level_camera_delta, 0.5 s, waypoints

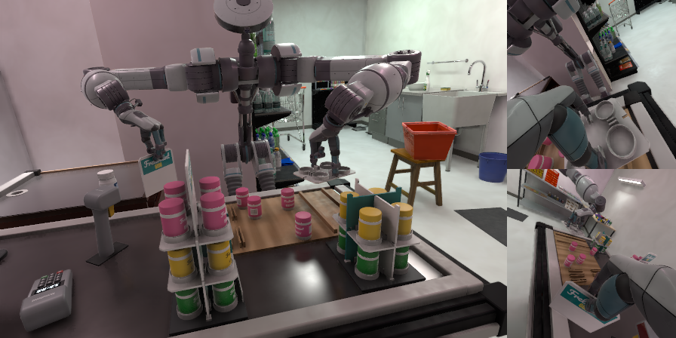R -361 245 973, 8 100 -4, 87 -9 -48, 0, tips 22 48 153, 29 68 154, 6 67 154. L 221 321 946, 1 100 -1, 46 -1 -89, 61, tips 21 -1 154, 21 -111 155, 9 -55 80. Camera 469, -2 31 95, 100 7 0

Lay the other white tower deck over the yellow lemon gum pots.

R500500500t501515494i500490496m501494497 L516417376500443500485t500484501i501515501m500499499
